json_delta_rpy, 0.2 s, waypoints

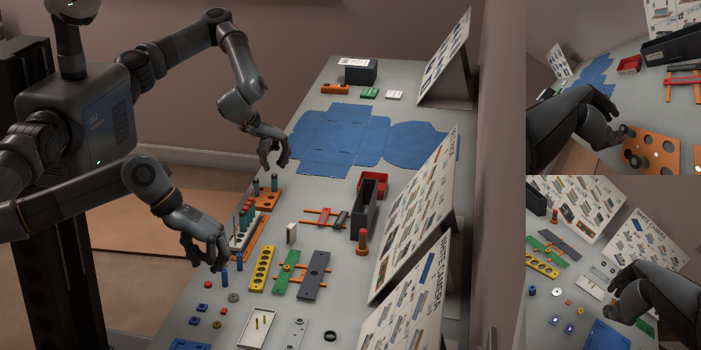R 515 -339 1013, 1 0 -100, 100 5 1, 24, tips 17 27 123, 25 67 125, 6 67 124, -13 40 67. L 475 234 938, 1 0 -100, -68 -73 -1, 27, tips 17 -25 124, 25 -68 125, 6 -69 124, -13 -40 67. Base. Camera 983 -1344 1789, -29 83 -47, 95 31 -3

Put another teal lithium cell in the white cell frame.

{"right": {"position": {"x": -0.6, "y": 0.1, "z": -2.4}, "rotation": {"roll": 0.0, "pitch": -0.2, "yaw": -0.1}, "grip": 0.26, "thumb": {"thumb_x": 0.1, "thumb_y": 0.0, "thumb_z": 0.0}, "index": {"index_x": -0.2, "index_y": -0.1, "index_z": 0.0}, "middle": {"middle_x": 0.0, "middle_y": -0.4, "middle_z": -0.1}, "ring": {"ring_x": -0.1, "ring_y": 0.0, "ring_z": 0.1}}, "left": {"position": {"x": 0.0, "y": 0.0, "z": -25.0}, "thumb": {"thumb_x": 0.1, "thumb_y": 0.0, "thumb_z": 0.0}, "index": {"index_x": -0.1, "index_y": -0.1, "index_z": 0.0}, "middle": {"middle_x": 0.0, "middle_y": -0.1, "middle_z": 0.0}, "ring": {"ring_x": -0.2, "ring_y": 0.0, "ring_z": -0.9}}, "base": {"forward": 0.2, "left": 0.0, "turn_left": 0.0}}
